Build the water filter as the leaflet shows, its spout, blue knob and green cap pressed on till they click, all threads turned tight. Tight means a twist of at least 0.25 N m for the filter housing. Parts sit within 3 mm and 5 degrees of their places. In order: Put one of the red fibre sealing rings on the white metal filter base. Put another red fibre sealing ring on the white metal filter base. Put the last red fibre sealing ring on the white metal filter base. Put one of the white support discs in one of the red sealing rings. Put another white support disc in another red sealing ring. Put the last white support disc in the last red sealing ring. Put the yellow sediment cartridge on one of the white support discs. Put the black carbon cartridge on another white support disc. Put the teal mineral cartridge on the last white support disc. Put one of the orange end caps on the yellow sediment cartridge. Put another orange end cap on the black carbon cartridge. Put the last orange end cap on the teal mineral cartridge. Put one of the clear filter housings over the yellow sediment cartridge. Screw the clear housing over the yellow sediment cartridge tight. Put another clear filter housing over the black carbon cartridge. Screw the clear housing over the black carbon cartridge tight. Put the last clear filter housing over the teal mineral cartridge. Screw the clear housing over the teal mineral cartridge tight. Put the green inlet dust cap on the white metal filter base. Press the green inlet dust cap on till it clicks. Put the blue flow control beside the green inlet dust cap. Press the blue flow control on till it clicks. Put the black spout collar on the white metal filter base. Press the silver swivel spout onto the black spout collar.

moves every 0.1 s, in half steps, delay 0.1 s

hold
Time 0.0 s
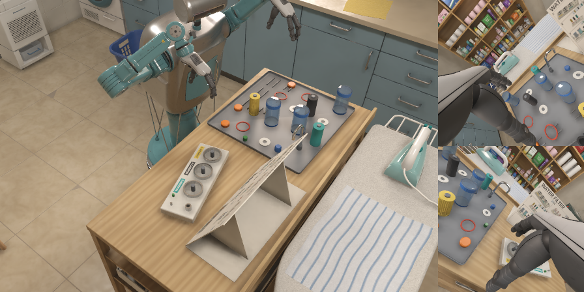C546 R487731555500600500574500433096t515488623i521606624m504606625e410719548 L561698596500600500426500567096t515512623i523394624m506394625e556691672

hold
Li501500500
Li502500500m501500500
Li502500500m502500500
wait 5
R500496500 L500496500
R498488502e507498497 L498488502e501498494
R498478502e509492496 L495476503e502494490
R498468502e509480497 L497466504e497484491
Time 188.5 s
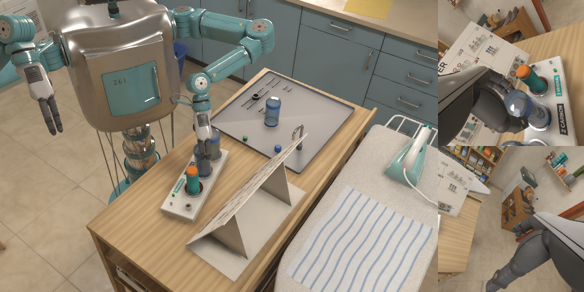C546 R396673452500600500542500409096t515488623i521606624m504606625e331673477 L488746491500600501485499599051t516487624i524421625m506422625e538682561

L500504502502588502500
L500504502502582500500
L502504502500576500500
L502504502500574500500e497510491
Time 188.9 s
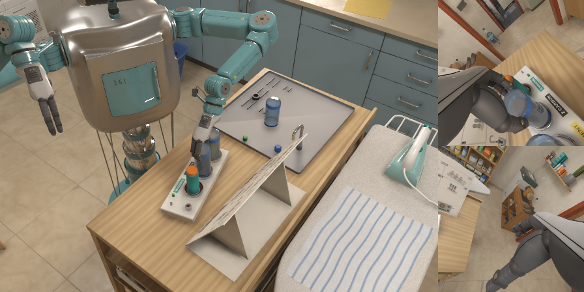C546 R395673452500600500542500409096t515488623i521606624m504606625e331673477 L488746491501600501546498589051t516487624i524421626m506422625e540679568

L502504502500576500500
L502504502500582500500
L502504502502588500500t499482498e482532456
L502504502502598500500
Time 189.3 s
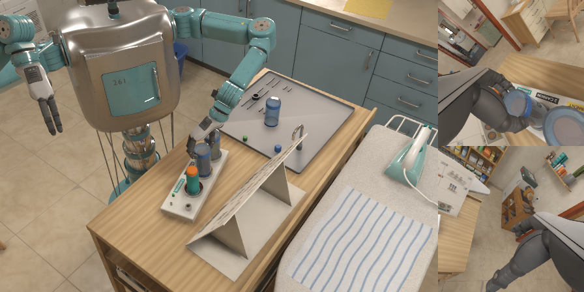C546 R395673452500600500542500409096t515488623i521606624m504606625e331673477 L488746491501600500586499551051t516487624i524421626m506422625e540684565

L502504502502606500500
L502504502500608500500e449520422
L502504502500608500500
L502504500500610498500e429504418
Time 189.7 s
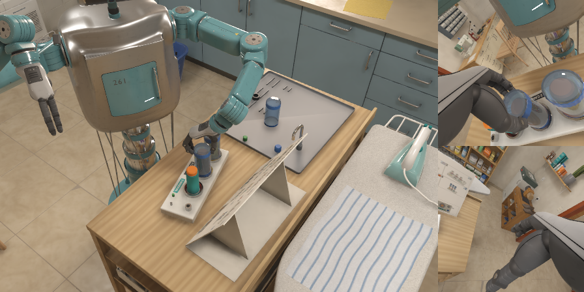C546 R395673452500600500542500409096t515488623i521606624m504606625e331673477 L488746491501600499598499479051t515487624i524421626m506421625e532689551

L502504500500610498500
L502504500500610498500e427498434
L502504500500604498500
L502504500500570498500
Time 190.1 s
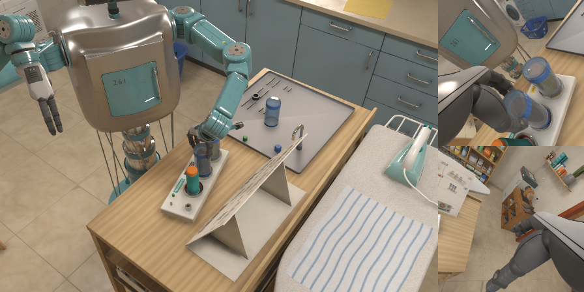C546 R395673452500600500542500409096t515488623i521606624m504606625e331673477 L488747491500600499555499416051t515487624i524421626m506422625e518689536

hold
L502504498500506500500
L502502498500502500500
hold
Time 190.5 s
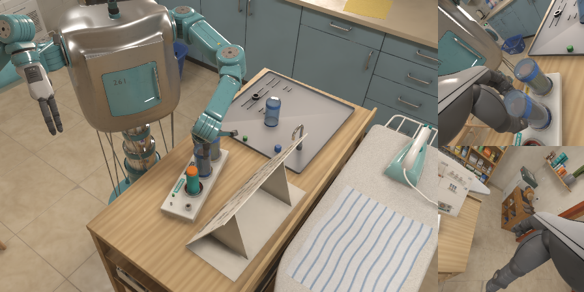C546 R395673452500600500542500409096t515488623i521606624m504606625e331673477 L488747491500600499536499407051t515487624i524421626m506422625e513689532

hold
L502500498500496500500t501490499i500506499m500505499
L502498498500492500500t500499500i500501500m500501500
L502498498500490500500t500501500i500499500m500499500
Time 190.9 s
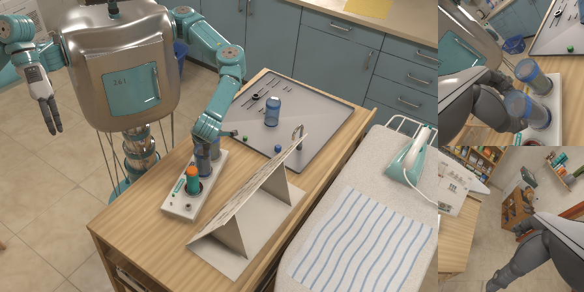C546 R395673452500600500542500409096t515488623i521606624m504606625e331673477 L488746491500600500537500407051t514487624i524421626m506421625e512689532

L500498500498482500500t501502500i500499500m500499500e511492506
L500500500498448500500t501502500i500498500m500499500
L500500500500410500500t501502500i500497500m500498500
L502500500500392500500t500504500i499494500m500494500e569504559
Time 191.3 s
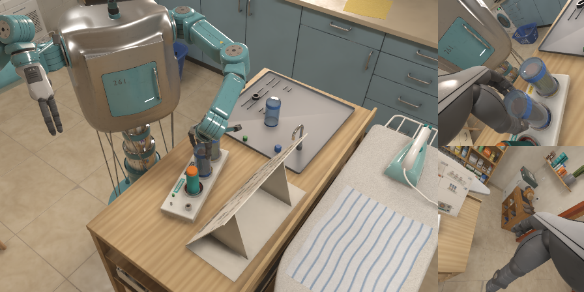C546 R395673452500600500542500409096t515488623i521606624m504606625e331673477 L488746491501600499561498420056t515490624i524418626m506419626e516689534

L502500500500388500500
L500500500500388502500i500497500m500497500e571492580
L498500500500388502500t501500500
L500500500500388502500
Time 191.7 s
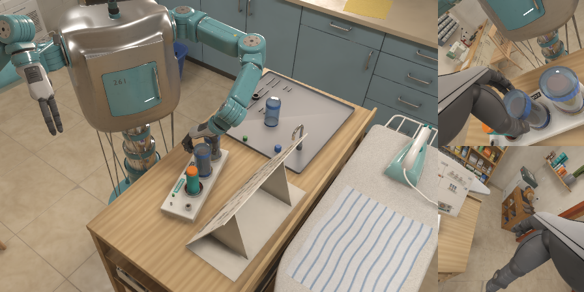C546 R396673452500600500542500409096t515488623i521606624m504606625e331673477 L488747491502600500599498489065t514493624i523413626m506414626e530689548

L500500500498390502500e545472579
L500500500498404502500
L498500500500418502500e514448537
L498502500500424500500
